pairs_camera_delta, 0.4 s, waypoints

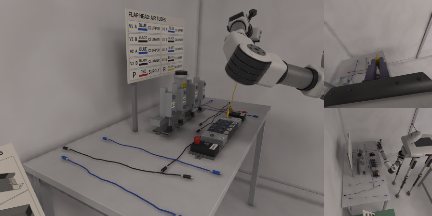R 418 -305 1061, 54 11 83, 82 16 -55, 11. Base. Camera 1300, 1 -96 -28

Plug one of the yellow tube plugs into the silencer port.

position x=+84 y=-37 z=+119 rotation rx=+0.4 ry=+3.5 rz=+1.2 grip=-11 | base forward=+0 left=+0 turn_left=+0.0
